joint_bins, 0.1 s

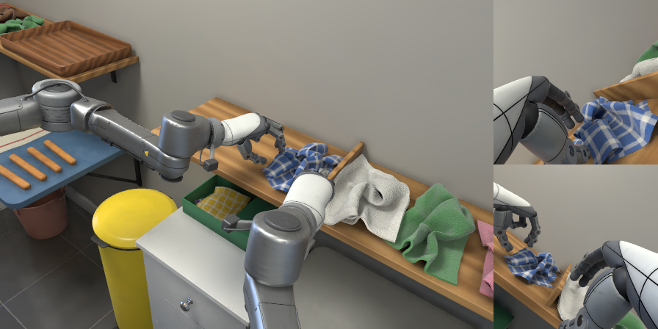R joints 61 96 -70 127 9 -29 93, 650 -327 1152, 56 15 -82, 79 20 58, 59, tips 12 13 134, 26 89 135, 7 88 135, -11 44 71. L joints 80 25 -75 91 8 -61 86, 765 -146 1126, 58 -22 -79, -74 27 -62, 33, tips 15 -26 134, 26 -75 135, 7 -76 135, -11 -43 71. Torso joints 723. Base. Camera 162 -572 1637, 62 51 -60, 67 -74 7

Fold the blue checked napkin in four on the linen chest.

128 128 128 128 128 128 128 146 128 128 128 128 128 128 128 128 128 128 128 128 127 127 128 126 127 129 128 82 128 128 128 128 128 128 128 128 128 128 128 128 128 128 128 128
